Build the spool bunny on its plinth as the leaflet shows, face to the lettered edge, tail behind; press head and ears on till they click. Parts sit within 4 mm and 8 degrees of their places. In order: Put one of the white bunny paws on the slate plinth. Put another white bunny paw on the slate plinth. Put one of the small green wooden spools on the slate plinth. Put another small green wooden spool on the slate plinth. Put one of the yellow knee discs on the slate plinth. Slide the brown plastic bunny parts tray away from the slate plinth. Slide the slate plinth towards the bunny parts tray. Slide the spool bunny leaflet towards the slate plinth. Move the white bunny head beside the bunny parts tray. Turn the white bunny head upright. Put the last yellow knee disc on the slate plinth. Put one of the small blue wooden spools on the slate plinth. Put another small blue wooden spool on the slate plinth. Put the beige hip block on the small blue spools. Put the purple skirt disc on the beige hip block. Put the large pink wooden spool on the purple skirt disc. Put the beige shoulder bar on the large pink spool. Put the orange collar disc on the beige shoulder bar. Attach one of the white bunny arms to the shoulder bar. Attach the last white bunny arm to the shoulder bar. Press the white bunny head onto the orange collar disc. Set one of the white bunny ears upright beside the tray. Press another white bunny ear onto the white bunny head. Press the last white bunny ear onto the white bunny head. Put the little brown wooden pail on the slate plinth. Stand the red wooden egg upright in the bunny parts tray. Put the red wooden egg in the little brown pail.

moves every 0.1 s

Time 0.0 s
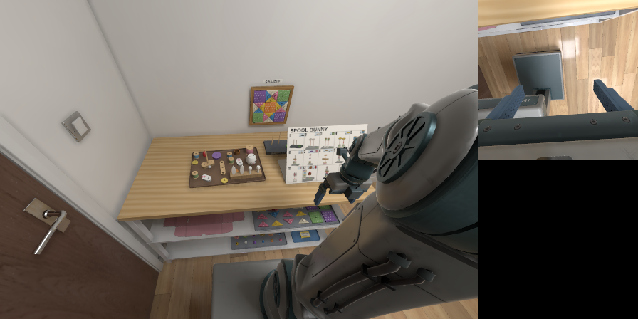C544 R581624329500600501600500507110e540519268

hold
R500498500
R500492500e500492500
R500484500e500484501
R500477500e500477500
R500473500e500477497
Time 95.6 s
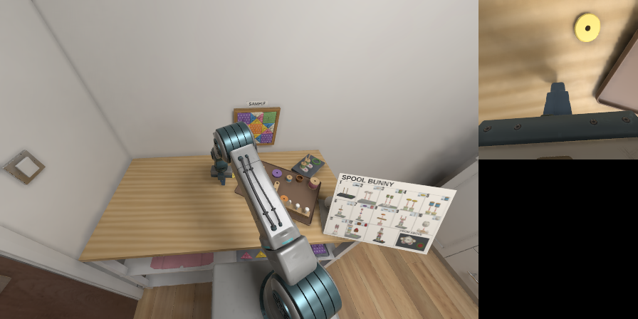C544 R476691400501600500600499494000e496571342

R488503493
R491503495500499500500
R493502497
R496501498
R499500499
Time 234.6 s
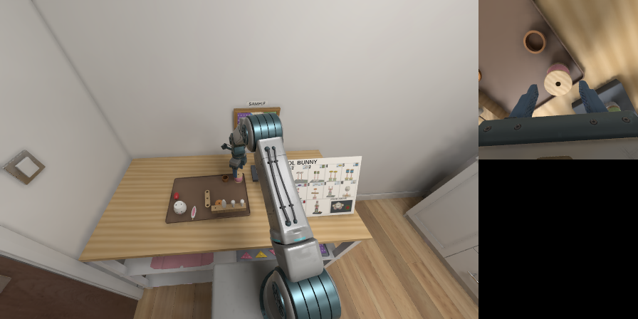C544 R498679412500600500545500590064e515565346

hold
R500500500
R500500500
hold
R500503500
R500510500
R500518500
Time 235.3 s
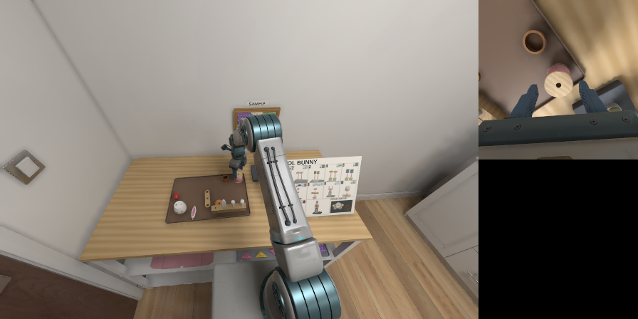C544 R498680412500600500545500590064e515566347

R501522500
R501521500
R500517500
R500511499
R500505499
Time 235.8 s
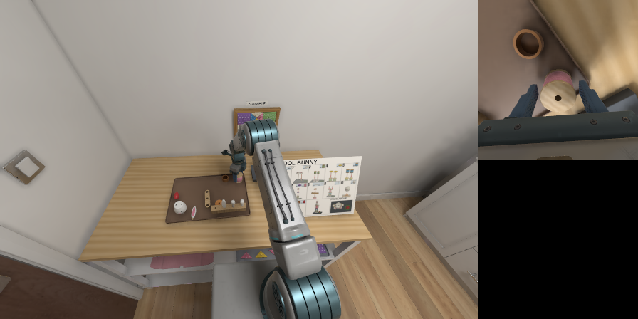C544 R498689412500600500545500590064e514572350

hold
hold
R500500500500500500460
R500500500500500500460
R500500500500500500460
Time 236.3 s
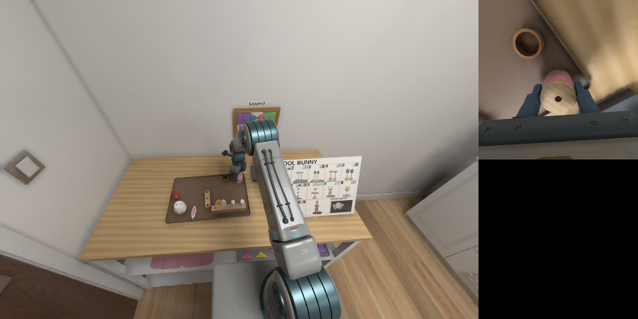C544 R498690412500600500545500590049e514572350

R500500500500500500490
R500500500500500500490
R500500500500500500490
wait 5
R500494500
R500487500
R500475500
R501467501
R503457502
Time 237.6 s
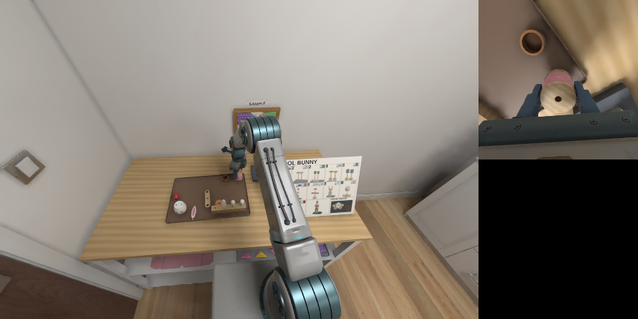C544 R498684412500600500545500590049e515567347

R505451503
R510447506
R514448508
R520451511
R524454512
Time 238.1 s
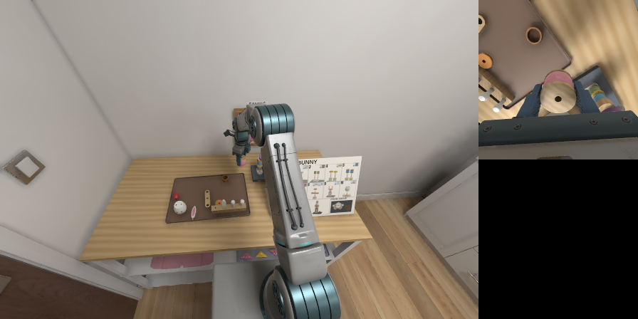C544 R503659414500600500545500590049e520555341

R529456515
R531459516
R533461518
R534462517
R533465517
